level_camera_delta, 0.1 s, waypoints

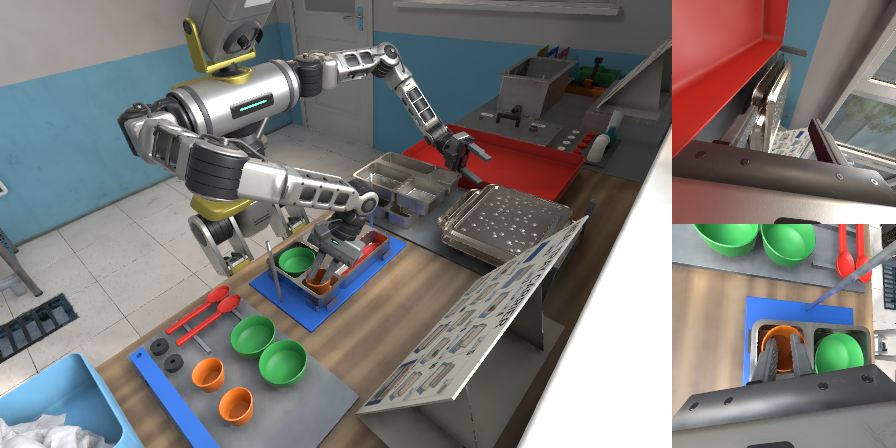R -80 584 565, -48 84 -24, -82 -34 46, 19. L 385 544 929, 46 16 -87, 8 -99 -14, 72. Base. Camera 1448, -4 61 79, 100 7 0

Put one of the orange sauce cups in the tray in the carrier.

R501513500501499499504 L499500500 B500500500
